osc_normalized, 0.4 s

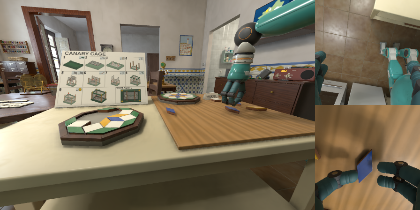R 484 -439 37, 1 1 -100, -26 97 1, 27, tips 0 -22 130, 12 22 131, -12 21 131. L 289 356 268, 0 0 -100, 0 -100 0, 126, tips 0 75 145, 12 -74 147, -12 -74 147. Base. Head -19 16. Camera 181 -30 155, 91 -31 -27, -32 -95 0

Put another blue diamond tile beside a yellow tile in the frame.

[-0.003, -0.022, -0.012, 0.003, -0.001, -0.005, 0.58, 0.000, 0.000, 0.000, 0.000, 0.000, 0.000, 0.000, 0.000, 0.000, 0.000, 0.000, 0.000, 0.000, 0.000, 0.000, -1.00, 0.000, 0.000, 0.000, 0.000, 0.000, 0.000, 0.000, 0.000, 0.000, 0.000, 0.000, 0.000, 0.000, 0.000]
